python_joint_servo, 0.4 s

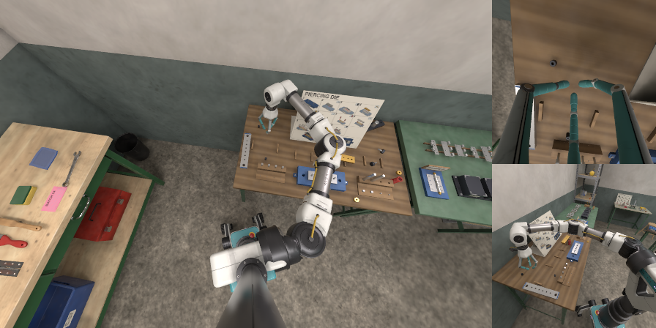R joints 95 44 -84 62 -94 94 -29, 682 -306 44, -2 0 -100, -68 -73 1, 23, tips 0 -18 199, 16 9 199, -16 9 200. Torso joints 259. Base. Camera 138 -24 937, 36 -9 -93, -26 -97 0
arm.servo_j([1.654, 0.763, -1.460, 1.084, -1.634, 1.646, -0.504])
arm.gripper.move(0.023)
arm.move_thumb(0.000, -0.018, 0.199)
arm.move_index(0.016, 0.009, 0.199)
arm.move_middle(-0.016, 0.009, 0.200)
torso.move(0.259)
base.move(0.000, 0.000, 0.000)

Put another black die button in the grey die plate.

arm.servo_j([1.662, 0.568, -1.462, 0.802, -1.658, 1.618, -0.571])
arm.move_middle(-0.015, 0.009, 0.200)
